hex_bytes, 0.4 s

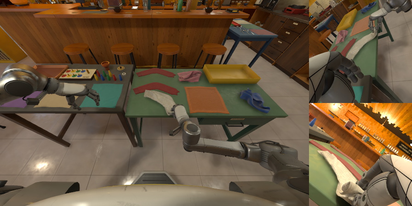R 128 570 397, -7 84 54, -11 -54 83, 2, tips 17 40 136, 26 57 136, 6 58 137, -11 51 131. L -342 415 330, 0 100 0, -87 0 -50, 69, tips 12 -8 134, 25 -94 135, 7 -93 135, -11 -94 131. Base. Head 0 50. Camera 1415, 0 77 64, 100 0 0

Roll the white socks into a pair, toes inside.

80988E810B298177CBFFF80080080080080080080080080080080080080080080080080080054E800800800800800800800800800800800800800800800800800
